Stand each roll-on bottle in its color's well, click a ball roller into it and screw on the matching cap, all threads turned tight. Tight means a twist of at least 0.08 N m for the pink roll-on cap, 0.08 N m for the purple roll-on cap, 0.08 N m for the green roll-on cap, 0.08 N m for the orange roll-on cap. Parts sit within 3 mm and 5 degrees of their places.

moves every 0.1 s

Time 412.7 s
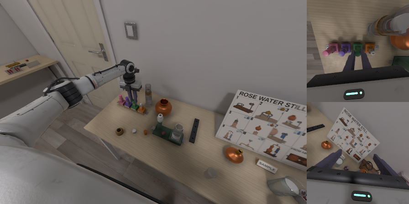C545 R646573253526555579591459498128e593593166 L466632379500600500596500471021e424560317 E520546

hold
L500501500500501500515
hold
hold
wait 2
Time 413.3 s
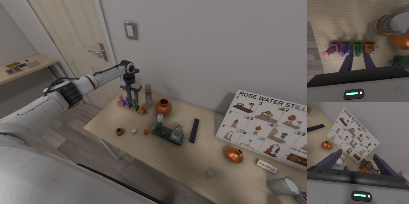C545 R646573253526555579591459498128e593593166 L466632379500600500595500470036e424560317 E520546

hold
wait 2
L501490499e496492501
L502480497501500500500
L504479490505500499500
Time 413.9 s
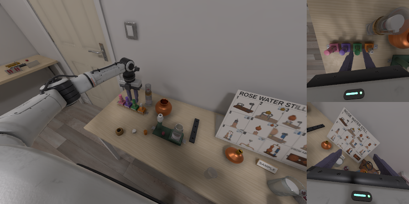C545 R646573253526555579591459498128e593593166 L466629378500600501595500470036e422557317 E520546

L507484481508499498504
L509493476510498498500
L510501474512498498500
L512505471513498497500
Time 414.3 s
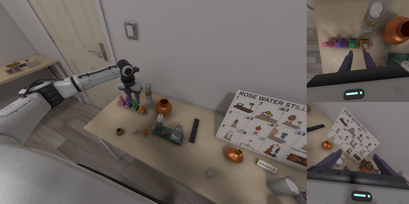C545 R646573253526555579591459498128e593593166 L470624370502599514596502472040e409558312 E520546

L513506469513498496500
L513507469513498497500
L513508469513499497500
L513509469513499496500
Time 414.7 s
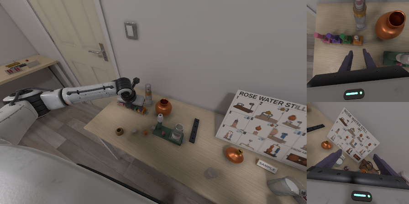C545 R646573253526555579591459498128e593593166 L475626357505593535597504476040e401562305 E520546

L512509469513498496500
L513508469513498497500
L513508469513498497500
L513509470513498496500
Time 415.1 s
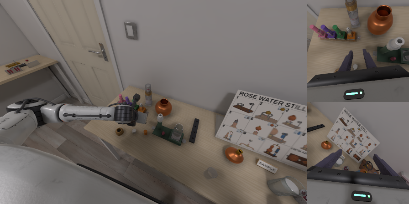C545 R646573253526555579591459498128e593593166 L482631341509582556598503479040e400569301 E520546

L512510470514498496500
L512510470514499496500
L512509472513499496500
L509510479510499497500
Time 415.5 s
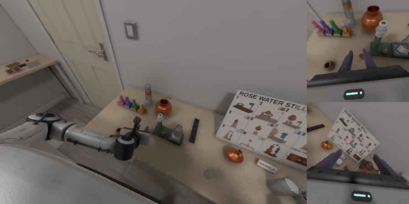C545 R646573253526555579591459498128e593593166 L487635328513569571598501482040e405581296 E520546

L506509487507499498500
L503506494
hold
hold
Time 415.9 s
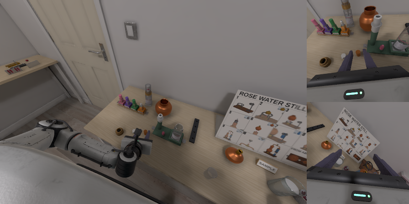C545 R646573253526555579591459498128e593593166 L489638324513564576598500483040e408586294 E520546

L500500500
L500500501
L500505503
L501510507
L501513508
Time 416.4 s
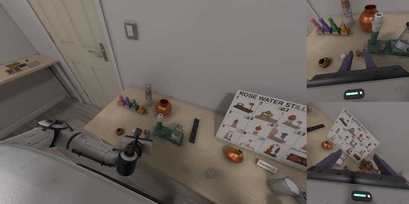C545 R646573253526555579591459498128e593593166 L489640325513564576598500483040e408586294 E520546

L501513508
L501513507
L501510506
L500506503
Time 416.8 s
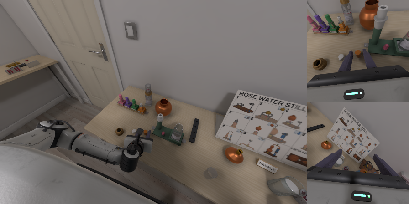C545 R646573253526555579591459498128e593593166 L489645329513564576599500483040e409587294 E520546

L500502501
L500500500
L500500500500501500460
hold
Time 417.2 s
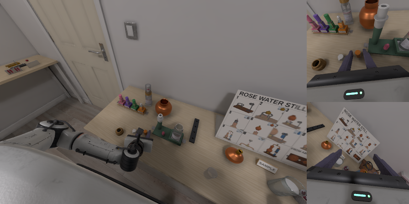C545 R646573253526555579591459498128e593593166 L489646329514564576598500482040e408586294 E520546

L500500500500500500500
hold
hold
hold
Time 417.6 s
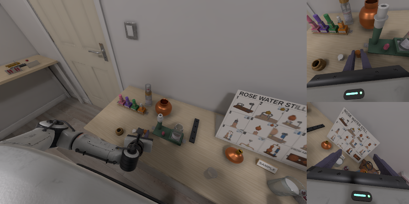C545 R646573253526555579591459498128e593593166 L489646329514564576598500482021e408586294 E520546

L499492503
L499483507
L496476520500502500500
L494473533500503500500
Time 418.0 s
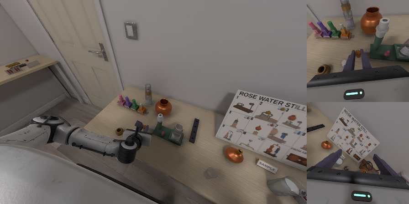C545 R646573253526555579591459498128e593593166 L488638335515564575598500480021e406583296 E520546

L492474541500503500500
L492475544500504500500
L491476546500504500500
L491477547500504500500
